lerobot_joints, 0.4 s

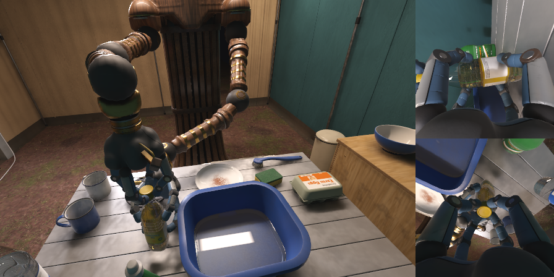R joints 15 85 -78 38 77 -94 124, 926 -209 221, -1 1 -100, -21 -98 0, 30, tips 0 -25 178, 24 -4 178, 2 25 178, -25 3 178. L joints -6 53 -80 58 -32 -57 143, 918 -210 87, 98 -10 -19, -21 -69 -69, 81, tips 0 50 178, 50 1 177, -1 -50 178, -51 0 178. Torso joints 304. Camera 1319 -87 583, -86 9 -50, 14 99 -5
{"right_j1.pos": 15.4, "right_j2.pos": 85.1, "right_j3.pos": -77.5, "right_j4.pos": 37.6, "right_j5.pos": 77.3, "right_j6.pos": -93.5, "right_j7.pos": 123.6, "right_grip.pos": 15, "right_thumb_x.pos": 0.0, "right_thumb_y.pos": -25.0, "right_thumb_z.pos": 178.5, "right_index_x.pos": 24.0, "right_index_y.pos": -3.6, "right_index_z.pos": 177.8, "right_middle_x.pos": 2.2, "right_middle_y.pos": 24.8, "right_middle_z.pos": 178.1, "right_ring_x.pos": -25.4, "right_ring_y.pos": 2.9, "right_ring_z.pos": 178.3, "left_j1.pos": -5.9, "left_j2.pos": 52.6, "left_j3.pos": -79.9, "left_j4.pos": 57.6, "left_j5.pos": -31.6, "left_j6.pos": -57.1, "left_j7.pos": 142.6, "left_grip.pos": 42, "left_thumb_x.pos": 0.0, "left_thumb_y.pos": 50.3, "left_thumb_z.pos": 177.9, "left_index_x.pos": 49.9, "left_index_y.pos": 0.7, "left_index_z.pos": 177.4, "left_middle_x.pos": -0.6, "left_middle_y.pos": -50.4, "left_middle_z.pos": 177.7, "left_ring_x.pos": -50.5, "left_ring_y.pos": 0.4, "left_ring_z.pos": 177.7, "t1.pos": 304.3}

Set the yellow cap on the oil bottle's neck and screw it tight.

{"right_j1.pos": 15.4, "right_j2.pos": 85.0, "right_j3.pos": -77.4, "right_j4.pos": 37.6, "right_j5.pos": 77.3, "right_j6.pos": -93.4, "right_j7.pos": 124.4, "right_grip.pos": 17, "right_thumb_x.pos": 0.0, "right_thumb_y.pos": -26.9, "right_thumb_z.pos": 178.2, "right_index_x.pos": 25.5, "right_index_y.pos": -3.8, "right_index_z.pos": 178.0, "right_middle_x.pos": 2.5, "right_middle_y.pos": 26.3, "right_middle_z.pos": 178.3, "right_ring_x.pos": -27.1, "right_ring_y.pos": 3.3, "right_ring_z.pos": 178.4, "left_j1.pos": -6.6, "left_j2.pos": 52.7, "left_j3.pos": -79.6, "left_j4.pos": 57.1, "left_j5.pos": -31.6, "left_j6.pos": -57.9, "left_j7.pos": 142.8, "left_grip.pos": 34, "left_thumb_x.pos": 0.0, "left_thumb_y.pos": 39.1, "left_thumb_z.pos": 174.3, "left_index_x.pos": 36.0, "left_index_y.pos": -7.1, "left_index_z.pos": 173.5, "left_middle_x.pos": 8.7, "left_middle_y.pos": -34.3, "left_middle_z.pos": 172.2, "left_ring_x.pos": -34.6, "left_ring_y.pos": 10.4, "left_ring_z.pos": 171.8, "t1.pos": 304.3}
